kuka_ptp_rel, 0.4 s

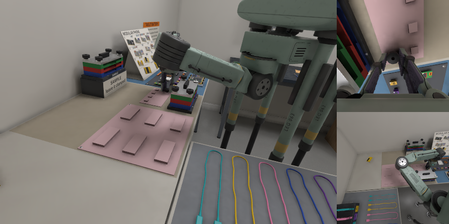R joints 4 106 84 121 -107 -87 22, 389 -373 22, 0 0 -100, 54 -84 0, 29. Torso joints 605. Base. Camera 867 466 381, -45 -76 -46, -88 47 9

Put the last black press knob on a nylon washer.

PTP_REL {A1 -0.09, A2 0.53, A3 -0.53, A4 -0.27, A5 -0.72, A6 -0.26, A7 0.21}
GRIP(21.6)
